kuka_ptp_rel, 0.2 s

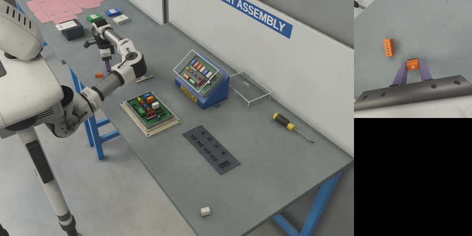R joints -7 100 -91 86 -80 90 -70, 607 436 24, 0 -1 -100, 30 96 -1, 29. Torso joints 554. Base. Camera 83 -1014 1044, 40 62 -68, 83 -55 -1

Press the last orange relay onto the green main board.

GRIP(0.0)
